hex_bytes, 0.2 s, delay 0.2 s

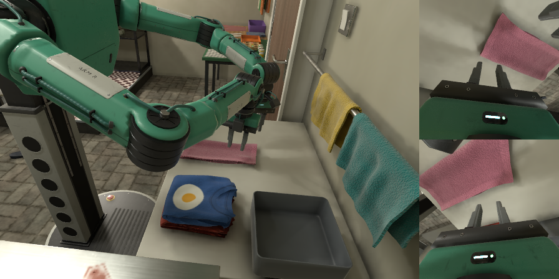R 102 473 690, -7 100 1, 94 7 -34, 33. L 178 473 806, -6 100 0, -99 -6 -14, 33. Base. Camera 571, 1 55 84, 100 -3 0

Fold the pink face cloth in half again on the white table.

8838E282781C7EF6FDA1F7E980382D7E57F0904A2E800800800
